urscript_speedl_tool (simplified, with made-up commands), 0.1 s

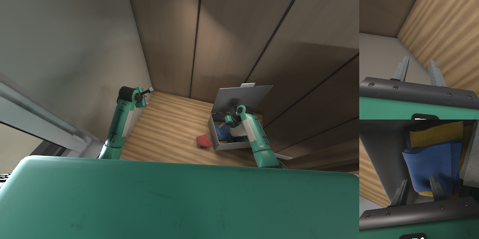R 324 785 417, -35 94 -4, 93 35 8, 44. L -220 596 523, 11 82 57, 19 54 -82, 42. Base. Head 3 58. Camera 1702, 0 85 53, 100 0 0

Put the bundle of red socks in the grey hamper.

right: speedl(in_tool([-0.011, -0.020, -0.144, -0.28, -0.02, 0.01]), a=5)
right: rq_move(152)
left: speedl(in_tool([0.000, 0.000, 0.000, 0.00, 0.00, 0.00]), a=5)
left: rq_move(158)
set_base([0.000, 0.000, 0.00])
set_head([0.00, 0.00])
